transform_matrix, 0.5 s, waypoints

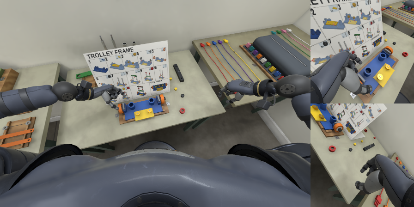R 381 -350 143, 0 0 -100, 77 64 0, 17, tips 15 25 124, 15 69 125, 7 44 74, -10 40 66, -22 39 59. L 375 181 125, -27 -58 -77, -96 23 17, 48, tips 15 -4 124, 15 -89 126, 6 -44 74, -10 -41 66, -22 -40 59. Base. Head 0 63. Camera 113 0 611, 45 0 -89, 0 -100 0
right matrix: -0.643 0.766 0.002 0.381 0.766 0.643 -0.002 -0.350 -0.003 0.000 -1.000 0.143; gripper: 0.017; thumb: 0.015 0.025 0.124; index: 0.015 0.069 0.125; middle: 0.007 0.044 0.074; ring: -0.010 0.040 0.066; little: -0.022 0.039 0.059
left matrix: -0.079 -0.958 -0.274 0.375 -0.783 0.230 -0.579 0.181 0.617 0.169 -0.768 0.125; gripper: 0.048; thumb: 0.015 -0.004 0.124; index: 0.015 -0.089 0.126; middle: 0.006 -0.044 0.074; ring: -0.010 -0.041 0.066; little: -0.022 -0.040 0.059
base: 0.000 0.000 0.000
head: -0.001 1.100

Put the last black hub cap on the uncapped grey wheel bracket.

right matrix: -0.644 0.765 0.001 0.381 0.765 0.644 -0.003 -0.350 -0.003 -0.001 -1.000 0.143; thumb: 0.014 0.025 0.124; little: -0.021 0.039 0.059
left matrix: -0.284 -0.899 -0.333 0.398 -0.791 0.416 -0.449 0.135 0.543 0.136 -0.829 0.128; gripper: 0.025; thumb: 0.015 -0.021 0.124; index: 0.015 -0.072 0.126
